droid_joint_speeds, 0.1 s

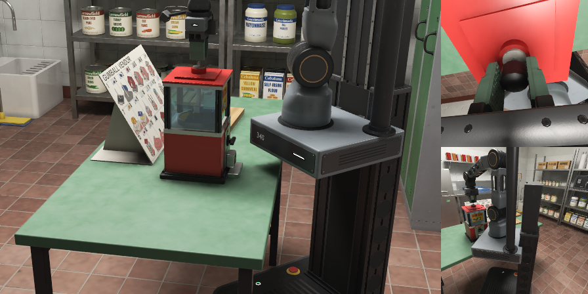R joints 29 -10 123 0 67 -165, 325 -149 342, 0 0 -100, -69 -72 0, 29. Torso joints 491. Base. Camera 1156 1261 718, -50 -78 -37, -84 53 2

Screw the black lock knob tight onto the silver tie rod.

[0.02, 0.03, 0.04, 0.00, -0.07, -0.02, 1.00, 0.000, 0.000, 0.000, 0.00]
